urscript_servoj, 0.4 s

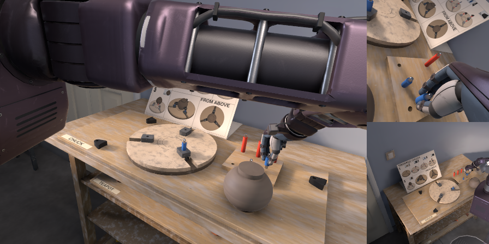R joints 91 99 -114 98 107 -33 -34, 371 -458 923, 0 0 -100, 94 34 0, 8, tips 12 28 105, 20 48 106, 5 49 105, -8 34 51, -18 34 47. Torso joints 709. Base. Camera -180 -327 1239, 90 18 -40, 21 -98 5
servoj([1.5815, 1.7330, -1.9959, 1.7190, 1.8721, -0.5805, -0.5931])
rq_move(230)
set_thumb([0.012, 0.028, 0.105])
set_index([0.020, 0.048, 0.106])
set_middle([0.005, 0.049, 0.105])
set_ring([-0.008, 0.034, 0.051])
set_little([-0.018, 0.034, 0.047])
set_torso([0.709])
set_base([0.000, 0.000, 0.0000])

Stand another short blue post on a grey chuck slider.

servoj([1.5393, 1.7030, -1.8255, 2.0382, 1.4341, -0.6720, 0.0118])
rq_move(255)
set_thumb([0.013, 0.033, 0.104])
set_index([0.019, 0.045, 0.105])
set_middle([0.005, 0.047, 0.104])
set_ring([-0.008, 0.034, 0.052])
set_little([-0.017, 0.034, 0.047])
